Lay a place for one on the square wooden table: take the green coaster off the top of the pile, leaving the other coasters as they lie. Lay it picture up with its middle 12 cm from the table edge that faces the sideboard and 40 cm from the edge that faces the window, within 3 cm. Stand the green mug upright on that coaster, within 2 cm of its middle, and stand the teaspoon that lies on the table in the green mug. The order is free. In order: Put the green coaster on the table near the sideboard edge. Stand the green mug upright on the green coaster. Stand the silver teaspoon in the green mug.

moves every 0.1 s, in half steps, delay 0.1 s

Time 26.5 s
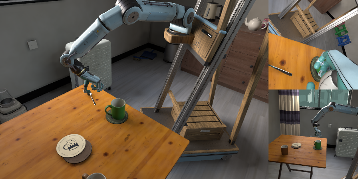C535 R447656452505597477595502532019t517523606i517570608m506544574r490540566l479539560e493545471

R459530516514478503500i500497500
R481514508t500501500
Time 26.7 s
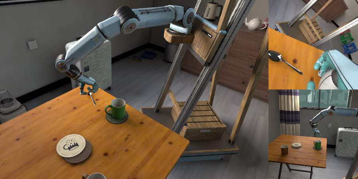C535 R441660454507598484591500541018t516523607i517569608m506544574r490540566l479539560e491557472

Rt501504500
Rt501505500
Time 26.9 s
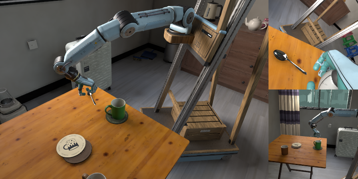C535 R440661455507599486590500544017t516523607i517567608m506544574r490540566l479539560e490562473

Rt501503499i501496499
Rt500499500i500499500
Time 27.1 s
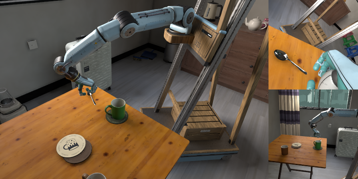C535 R440661455507599486590500544014t517526607i517567608m506544574r490540566l479539560e490562473

R505506506500498500500t500499500
R514526515500496500500t500501500i500502500
R523550526500492500500i500501500
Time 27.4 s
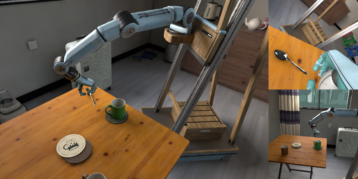C535 R440662455507599486590500544014t517526606i517565608m506544574r490540566l479539560e490562473

R528566533500490500500t500501500e514528482
R528568533500490500500e514536482
